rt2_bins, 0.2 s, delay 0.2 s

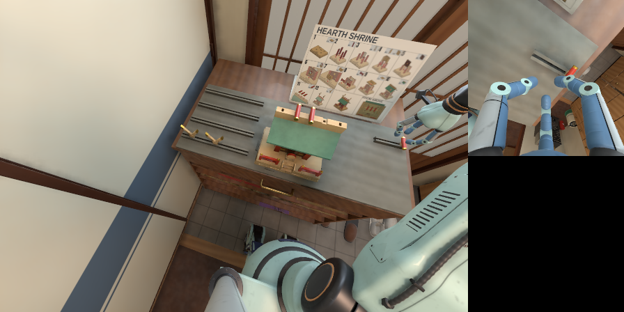R 539 -283 102, -1 0 -100, -1 -100 0, 32, tips 0 -24 147, 21 12 147, -21 12 147. Base. Camera 30 228 641, 40 12 -91, 30 -95 0

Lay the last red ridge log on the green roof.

0 133 115 120 129 126 128 197 128 128 128 128 128 128 128 128 128 128 128 128
